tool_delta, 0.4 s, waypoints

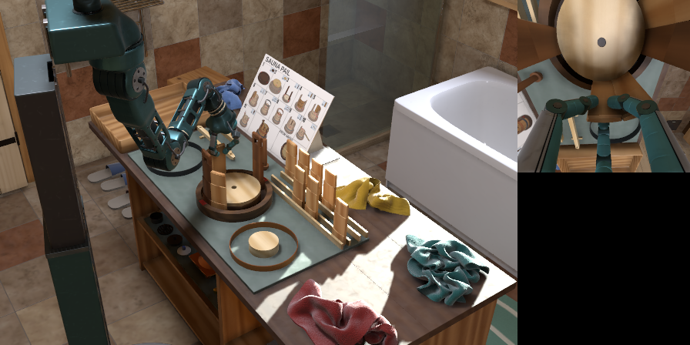R -142 1187 1869, -10 99 7, -99 -9 -6, 19, tips 0 -18 151, 13 8 150, -17 10 152. Base. Camera 2184, -1 56 83, 100 1 0

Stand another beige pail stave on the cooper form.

R495500464500500499530t500486501i516509502m489506501 B500500500
